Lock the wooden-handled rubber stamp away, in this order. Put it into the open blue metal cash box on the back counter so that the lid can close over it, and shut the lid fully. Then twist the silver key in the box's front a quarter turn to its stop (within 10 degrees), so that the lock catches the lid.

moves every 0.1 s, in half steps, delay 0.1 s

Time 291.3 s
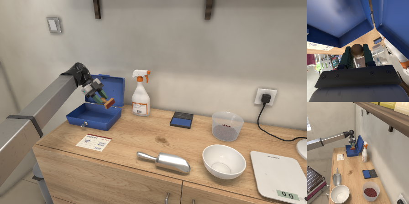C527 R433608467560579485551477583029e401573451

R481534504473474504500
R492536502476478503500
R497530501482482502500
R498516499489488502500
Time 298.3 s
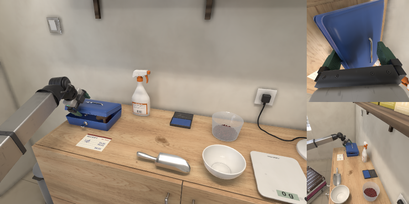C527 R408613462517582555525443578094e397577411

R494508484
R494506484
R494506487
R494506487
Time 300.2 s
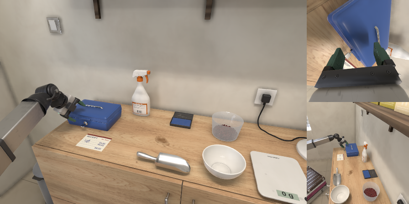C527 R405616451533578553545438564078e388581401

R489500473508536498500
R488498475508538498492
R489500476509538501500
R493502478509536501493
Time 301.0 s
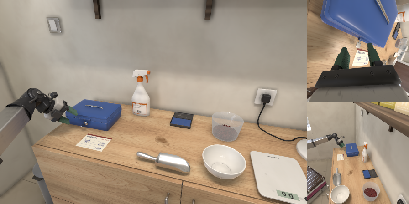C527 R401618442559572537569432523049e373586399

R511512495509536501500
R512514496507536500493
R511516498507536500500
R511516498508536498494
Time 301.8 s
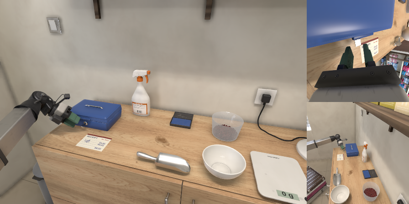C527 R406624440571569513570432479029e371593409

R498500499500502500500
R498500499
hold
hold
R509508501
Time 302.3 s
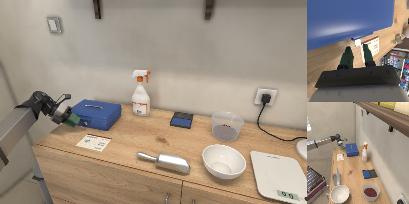C527 R406625440571569512570432478029e372593410

R519518500
R523522501500502500500
R522520500
R518514502
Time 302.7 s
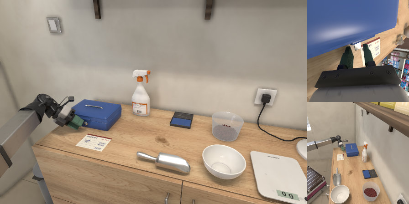C527 R410629440571569511570432477029e375596410

R511510502
R506504502
hold
hold
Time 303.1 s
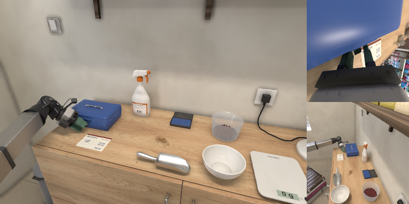C527 R413631440571569511570432477029e377598410

R497498501500500500471
hold
hold
hold
hold
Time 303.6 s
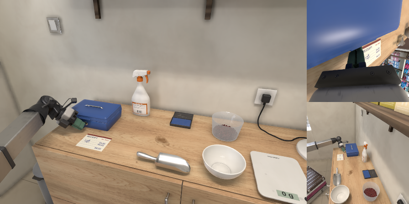C527 R412630440571569511570432477002e377598410

R500502500504500512500
R498502499508502524500
R498502499511502531500
R497504501512502537500
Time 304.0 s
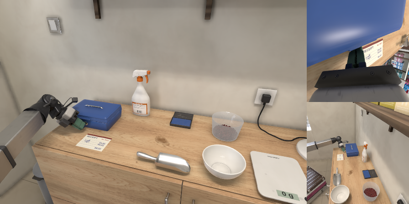C527 R412630440565575513575439476002e380596410

R497504501513502538500
R497504501513502538500
R497504501513502538500
R496504502513502538500
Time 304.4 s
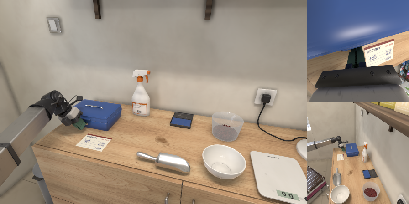C527 R412631440543588520588463472002e389590407

R494504501512502537500
R494504501513502535500
R494504501512502529500
R494504501507502522500
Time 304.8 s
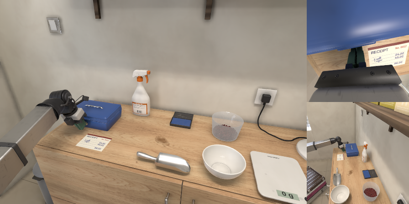C527 R412631441519594528595490470002e399588403

R494504501504502512500
hold
hold
R498498499500500500500
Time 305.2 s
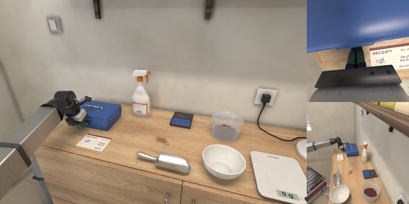C527 R411631441510595531595500470002e403587402

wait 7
R498498499500500500520
hold
hold
hold
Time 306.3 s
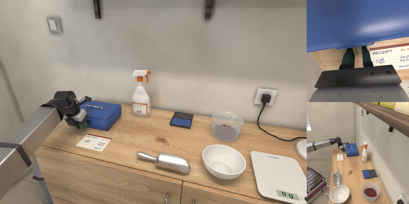C527 R411631440510595531595500470022e403587401

R499498502500500500513
R497488498500502500500
R496474492502502501521
R492458480
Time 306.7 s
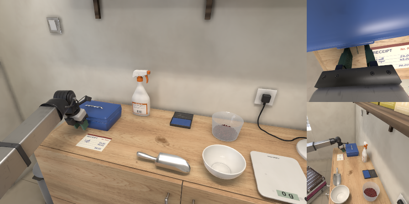C527 R411629440510595531595500469050e403587401

R488446468500500500522
R485442454
R481446445500500500516
R481452445
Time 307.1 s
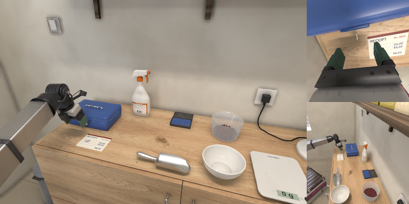C527 R409618432510594531595501469092e401578395

R483458450
R489472466
R495488485
R498496499
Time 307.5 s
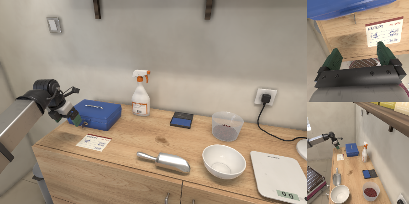C527 R406611423509594532595501469094e398571385

hold
hold
hold
hold
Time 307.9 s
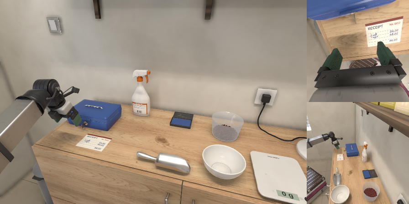C527 R406611423509594531595501469094e398571384

hold
hold
hold
hold
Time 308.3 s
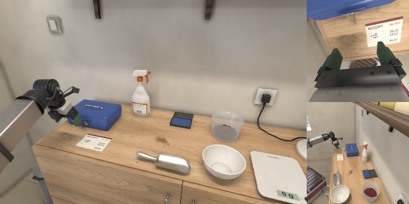C527 R406611423509594531595501469094e398571385

done
